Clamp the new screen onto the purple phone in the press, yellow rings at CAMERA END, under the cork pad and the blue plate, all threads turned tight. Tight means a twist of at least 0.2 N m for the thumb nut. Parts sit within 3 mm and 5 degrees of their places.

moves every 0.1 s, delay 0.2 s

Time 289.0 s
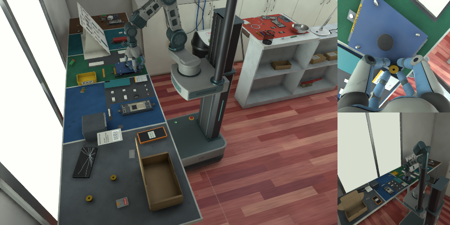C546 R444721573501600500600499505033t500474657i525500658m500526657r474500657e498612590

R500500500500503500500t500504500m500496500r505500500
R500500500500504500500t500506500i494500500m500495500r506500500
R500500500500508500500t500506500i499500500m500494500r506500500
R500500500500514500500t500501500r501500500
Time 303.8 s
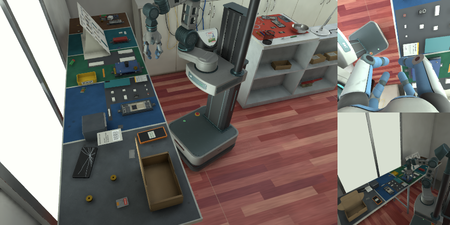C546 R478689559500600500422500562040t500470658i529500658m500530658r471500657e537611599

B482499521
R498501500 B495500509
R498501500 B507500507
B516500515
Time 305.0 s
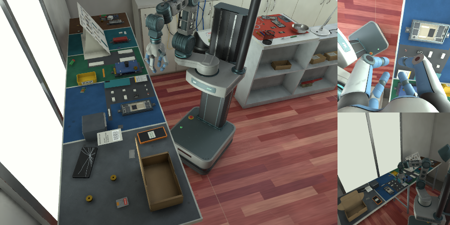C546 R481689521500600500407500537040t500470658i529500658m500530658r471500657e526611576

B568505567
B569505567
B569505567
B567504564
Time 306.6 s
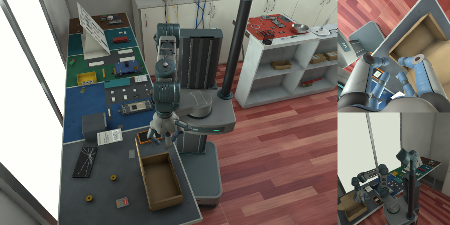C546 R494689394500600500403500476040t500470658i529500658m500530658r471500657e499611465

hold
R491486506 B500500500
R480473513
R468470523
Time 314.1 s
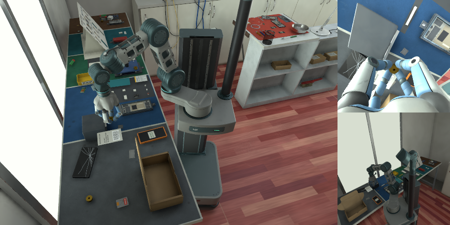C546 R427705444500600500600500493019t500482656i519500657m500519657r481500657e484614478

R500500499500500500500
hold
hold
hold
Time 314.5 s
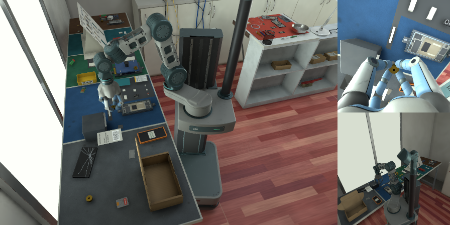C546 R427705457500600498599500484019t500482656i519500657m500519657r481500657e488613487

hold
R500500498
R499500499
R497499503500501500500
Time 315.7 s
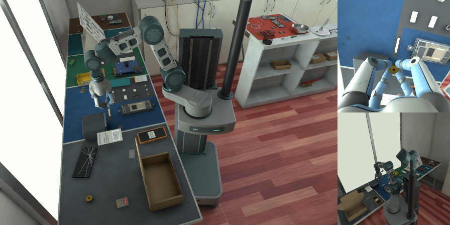C546 R414705468501600499594499467019t500482657i519500657m500519657r481500657e480615486

R472502557500518500500e479508511
R476503562500519500500e479508513
R481504566501519501500e481509516
R487505569501520501500e484509519
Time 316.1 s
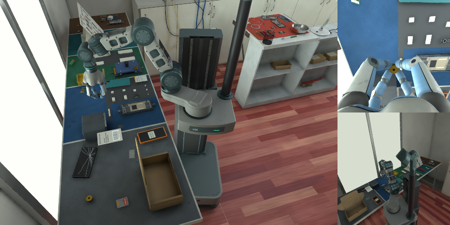C546 R402706490501600499583499444019t500482657i519500657m500519657r481500657e472618489

R494505572501520501500e486510521
R501505572501520500500e489511522
R507505569501519500500e493511522
R513506566501518501500e496510522
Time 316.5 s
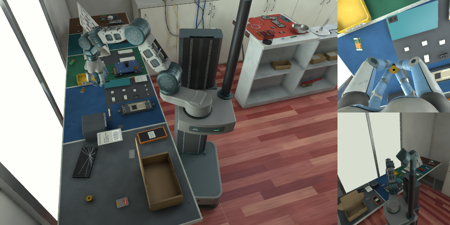C546 R398708519500600499564499423019t500482657i519500657m500519657r481500657e464622497

R518506562501517501500e499510521
R521505556501515500500e501510520
R522505549501514500500e502509518
R522504541501512500500e503507515
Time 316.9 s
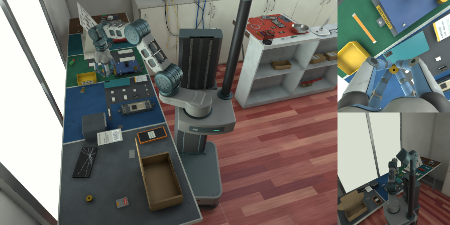C546 R404711546500600499542500409019t500482657i519500657m500519657r481500657e462627507

R520504533500510500500e504506513
R517503525500508500500e504505510
R512502518501505500500e503504506
R508501510501503500500e502502503
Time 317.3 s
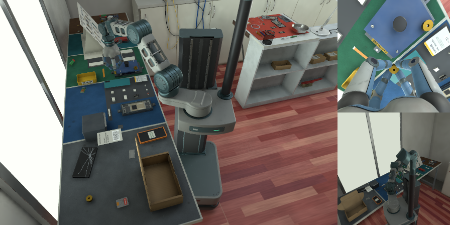C546 R413713562500600499527499404019t500482657i519500657m500519657r481500657e464630514

hold
hold
hold
R504503501500486500500
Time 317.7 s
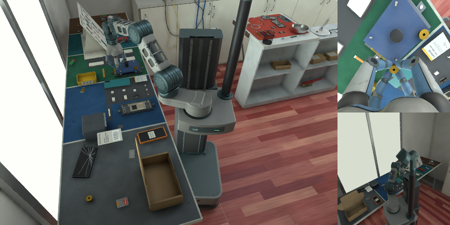C546 R415713566500600500523500403019t500482657i519500657m500519657r481500657e465631516

R509506503500474500500
R509506504500476500500
R506505503500485500500
R502503501500492500500
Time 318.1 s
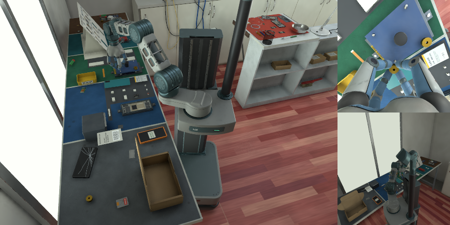C546 R418715566500600500544500410019t500482657i519500657m500519657r481500657e466631516

R501502500
hold
hold
hold
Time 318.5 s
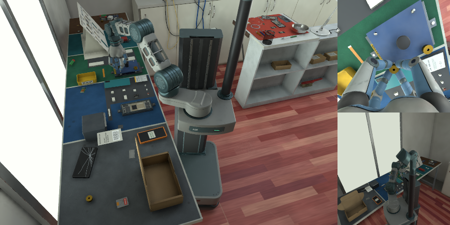C546 R419716567500600500553500415019t500482657i519500657m500519657r481500657e466630517

R500505499m501470482r529501482
R499509498
R499509499
R500507500
R501506500
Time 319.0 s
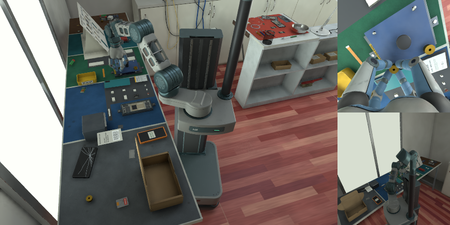C546 R418718567500600500553500415019t500481657i519500657m500519657r481500657e466631517

R500505500
R500503500i470501481m501471482r529501482
hold
hold
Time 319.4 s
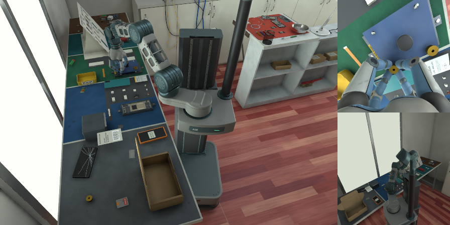C546 R418721567500600500553500415019t500481657i519500657m500519657r481500657e465632517

R500501500500525500500t500519489i468501479m501469480r531501480
R500501500500550500500t500520489i468501479m501468480
R500502500500562500500
R500501500500563500500i468501479m501468479
R500501499500563500500m501468480
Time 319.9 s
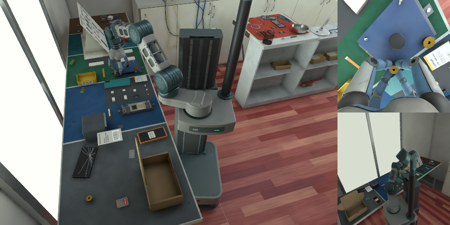C546 R418721567500600500522500403018t500482657i519500657m500519657r481500657e465632517

R500501499500563500500i468501479m501468479
R500501499500563500500i468501479m501468479
R500501499499563500500i468501479m501468479r531501479
R500501499499563500500i468501479m501468479
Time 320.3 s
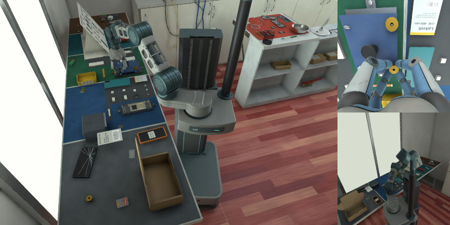C546 R418721567500600500438500422018t500481657i519500657m500519657r481500657e464633515

R500501499499563500500m501468479
R500501499500563499500m501468480
R500501499500563499500m501468480
R500501499500562500500m501468480
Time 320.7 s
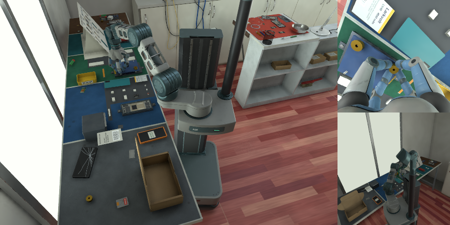C546 R419721567499600500400499500018t500482657i519500657m500519657r481500657e464635514

R500501500500562500500m501468480
R500501500500562500500m501468480
R500501500500563500500m501468480
R500501500500563500500m501468480
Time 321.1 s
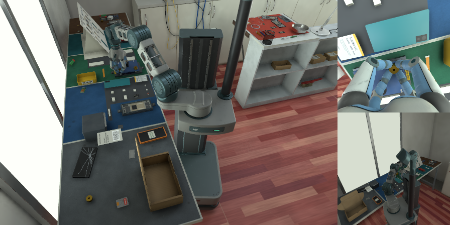C546 R419721567500600500438500578018t500482657i519500657m500519657r482500657e463637513

R500501500500563500500m501468480
R500501500500562500500m501468480
R500501500500562500500m501468480
R500501500500563500500m501468480
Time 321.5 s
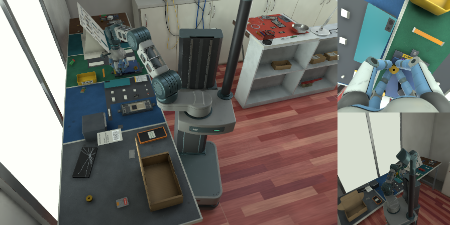C546 R418721567500600500523500597018t500482657i519500657m500519657r482500657e462638512

R500501500500563500500m502468480
R500501500500562500500m502468480
R500501500500562500500m502468480
R501501500500563500500m502468480
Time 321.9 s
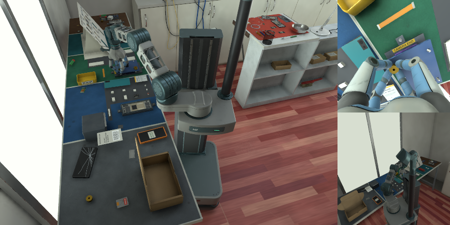C546 R418721566500600500590500543018t500482657i519500657m500519657r482500657e462640512

R501501500500559500500m502468480
R501501499500538500500t500519490m502468480
R501501499500515500500m502468480
Rm502468480
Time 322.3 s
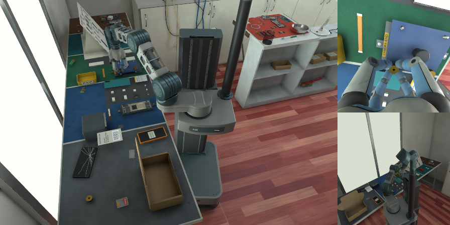C546 R418721567500600500591500458018t500481657i519500657m500519657r482500657e462641511

Rm502468480
Rm502468480
R501501500500498500500t500510495i482500491m501483491r517500491
R501501500500497500500t500501500i499500500m500501500r499500500
R501501500500483500500t500498500i502500500m500502500r498500500
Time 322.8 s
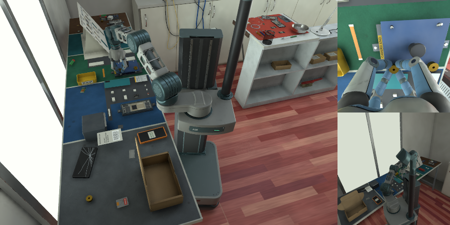C546 R418721567500600500584500446018t500481657i519500657m500519657r482500657e462641511

R501501499500461500500t500496500i504500500m500504500r496500500
R500501499500444499500t500496499i504500499
R500500500500438500500m500503500
R500499500500438500500t500499500
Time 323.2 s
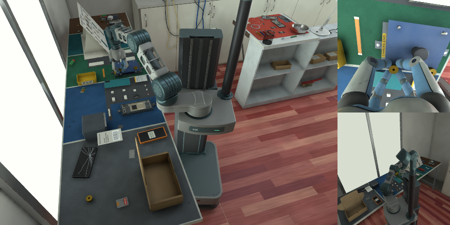C546 R419721567500600500595500470024t500478657i522500658m500521657r478500657e462641511

R501499501500438500500i501500500r498500500
R499500500500438500500t500499500m500501500
R500500500500438500500t500499500m500501500
R500500500500438500500
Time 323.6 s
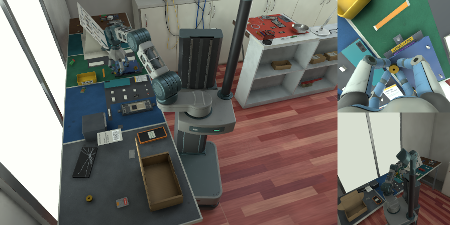C546 R419721566500600500583500555029t500476657i524500657m500524657r477500657e462639511

R500499500500438500500r499500500
R500500500500438500500
R500500500500437500500
R501500500500438500500
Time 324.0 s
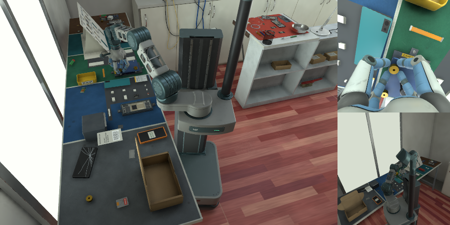C546 R418721566500600500510500600031t500475657i525500657m500525657r475500657e463638512

R500500500500438500500
R500500500500438500500
R500500499500438500500
R500500500500438500500
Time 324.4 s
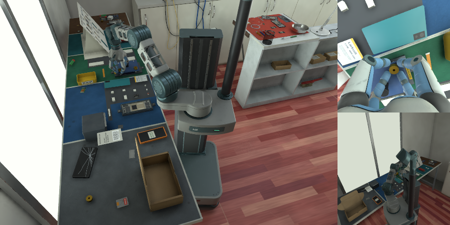C546 R419721567500600500428500570031t500475657i525500657m500525657r474500657e463636513

R500500500500438499500
R500500500500438499500
R500499500500438500500
R500499500500438500500
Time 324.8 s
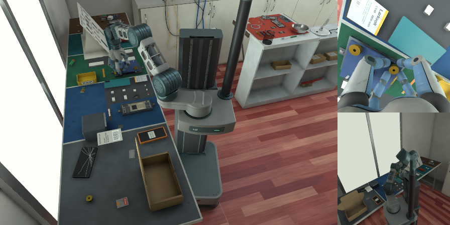C546 R419721567500600500401500488031t500475657i525500657m500525657r474500657e464635514

R501500500500438500500
R500500499500438500500
R500500500500438500500
R500500500500438500500
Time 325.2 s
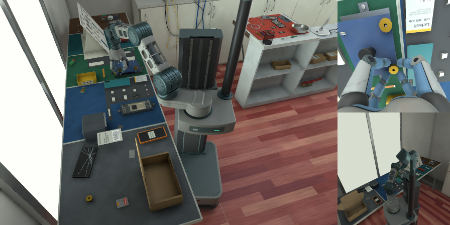C546 R419721566500600500447500415031t500475657i525500657m500525657r474500657e464633515

R500500500500438500500
R500500500500451500500
R500499500500475501500
hold
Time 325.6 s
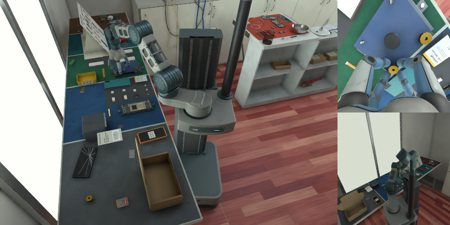C546 R419721566501600500533500406031t500475657i525500657m500525657r474500657e465632517

R500500500500500500500
hold
hold
R501500500500501500500t500504500i496500500m500495500r504500500
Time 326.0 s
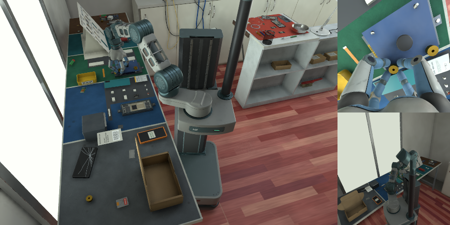C546 R419721567500600500553500415031t500475657i525500657m500525657r474500657e465632517

R501499500500502500500
R500500500500504500500i496500500r504500500
R500500500500506500500t500504500i496500500m500495500r505500500
R500500499500511500500t500499500i496500500m500495500
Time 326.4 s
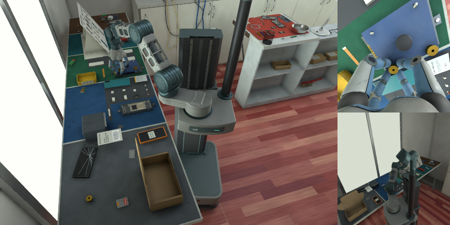C546 R419721567500600500552500414025t500478657i522500657m500522657r477500657e465632517

R500500499500519500500t500499500i499500499m500499499r501500499
R500500500500535500500t500508496i487500493m500487493r512500493
R500500500500551500500t500517492i476500486m500477486r524500486
R500500500500559500500t500521488i469500480m500470480r531500480
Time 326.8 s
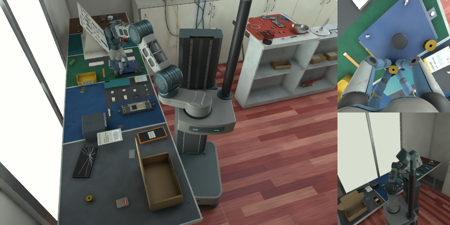C546 R419721566500600500537500407023t500477657i521500658m500520658r479500658e465632517

R500499500500560500500t500520489i470500481r530500482
R500499500500560500500
R500499500500561500500i471500482
R500499500500561500500
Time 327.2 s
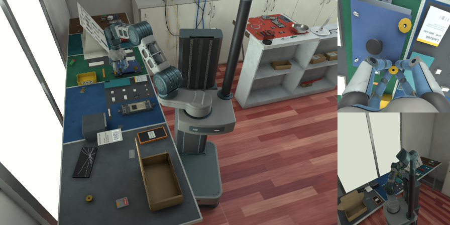C546 R418721566500600500461500408019t500480656i519500656m500518656r481500656e464633516

R501499500500561500500
R501499500500561500500
R501499500500561500500
R501499500500560500500
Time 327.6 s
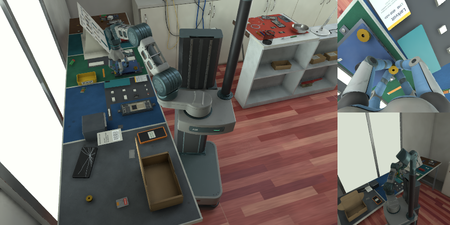C546 R418721566500600500404500471019t500481656i519500656m500518656r481500656e464635514

R501499500500560500500
R501499499499561500500
R501499499499561500500
R501499499500561500500
